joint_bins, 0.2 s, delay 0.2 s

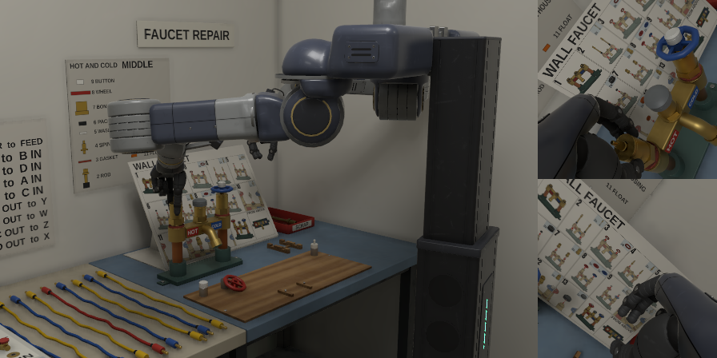R joints 73 93 -86 111 67 -67 51, 491 -305 1093, 0 0 -100, 99 -13 0, 28, tips 15 25 124, 23 68 125, 6 68 125, -10 40 66, -21 39 59. L joints 24 85 -97 82 74 -47 20, 558 -7 1002, 0 1 -100, -72 70 1, 23, tips 16 -28 124, 25 -66 126, 6 -66 125, -10 -42 57, -22 -41 51. Torso joints 652. Base. Camera -394 1158 1380, 50 -84 -20, -86 -51 0

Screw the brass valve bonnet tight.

128 128 128 128 128 128 128 75 128 128 128 128 128 128 128 128 128 128 128 128 128 128 128 118 118 148 97 164 96 35 22 128 128 128 128 128 128 128 128 128 128 128 128 128 128 128 128 128 128 128
